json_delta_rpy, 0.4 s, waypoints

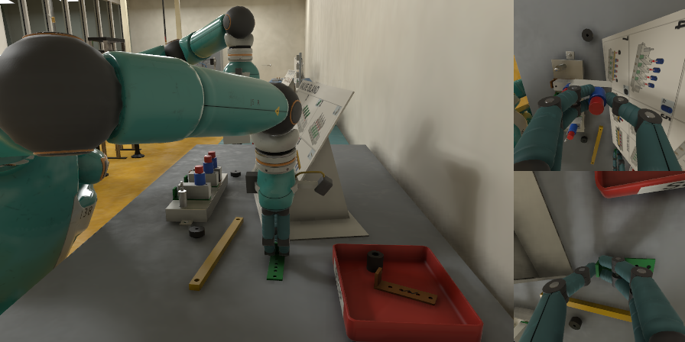R 482 -274 24, 8 20 -98, -32 -92 -22, 1, tips 0 -11 146, 12 7 147, -12 8 147. L 498 114 169, 0 0 -100, 95 -31 0, 14, tips 0 16 145, 12 -15 146, -12 -15 146. Base. Camera 321 -855 317, 21 94 -27, 98 -22 -2

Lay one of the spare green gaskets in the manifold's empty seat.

{"right": {"position": {"x": -0.1, "y": 0.0, "z": 45.2}, "rotation": {"roll": -0.4, "pitch": -0.2, "yaw": 1.5}, "grip": 0.00, "thumb": {"thumb_x": 0.0, "thumb_y": 9.0, "thumb_z": -4.1}, "index": {"index_x": 0.0, "index_y": -3.7, "index_z": -2.7}, "middle": {"middle_x": 0.0, "middle_y": -6.5, "middle_z": -2.5}}, "left": {"position": {"x": -0.3, "y": 0.1, "z": 0.7}, "grip": 0.00, "thumb": {"thumb_x": 0.0, "thumb_y": -11.2, "thumb_z": -4.2}, "index": {"index_x": 0.0, "index_y": 9.2, "index_z": -3.3}, "middle": {"middle_x": 0.0, "middle_y": 9.7, "middle_z": -3.8}}}
